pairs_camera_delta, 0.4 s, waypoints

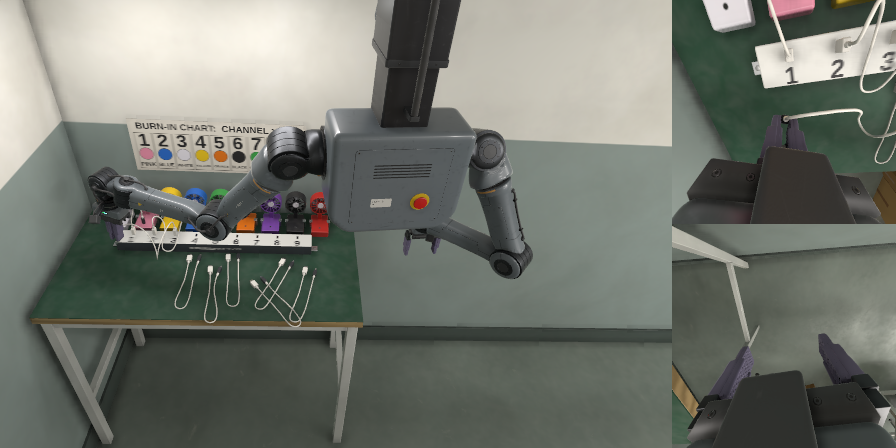R 298 92 1672, -7 77 63, 99 -5 16, 94. L -704 35 1509, -12 77 63, 95 28 -15, 11. Base. Camera 1133, 7 -77 -63

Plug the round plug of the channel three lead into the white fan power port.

R: position x=+0 y=+0 z=+0 | L: position x=-33 y=-24 z=+17 rotation rx=+18.6 ry=-9.9 rz=-15.1 grip=-11 | base forward=+0 left=+0 turn_left=+0.0
